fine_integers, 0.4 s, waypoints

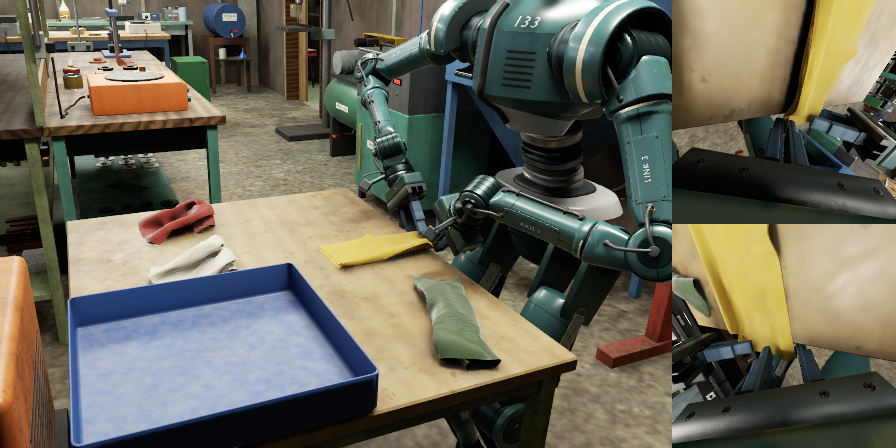R 209 -110 6, -1 67 -74, 0 -75 -67, 33. L 208 -24 12, -7 -68 -73, 6 -74 67, 4. Base. Camera 873 958 518, -37 -85 -37, -92 40 2
20862,-10953,640,-24113,-17,151,3304,20766,-2357,1208,23958,437,-1160,444,0,0,0

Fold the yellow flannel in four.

20884,-10971,704,-24142,-119,162,2704,20749,-2264,1097,24026,423,-1084,567,5,37,-2
